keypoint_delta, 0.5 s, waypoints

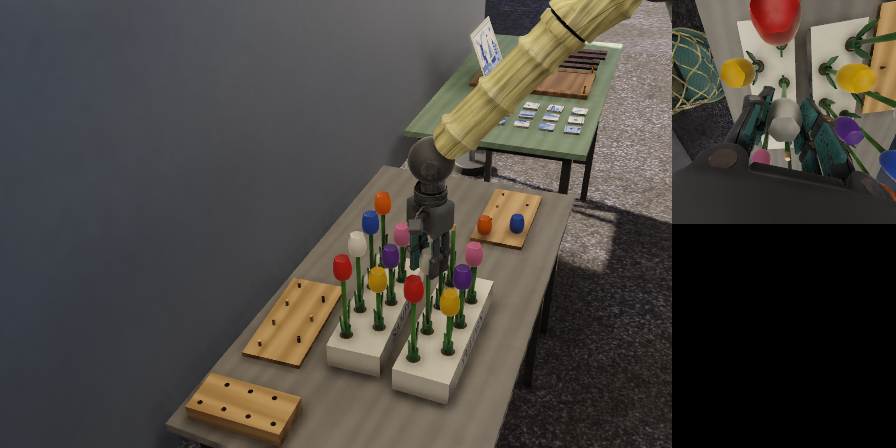R 146 801 1119, 0 100 0, -70 0 72, 36. Base. Camera 1043, -3 53 85, 100 5 0

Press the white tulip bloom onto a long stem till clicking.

R500509500493500507507500493 B500500500
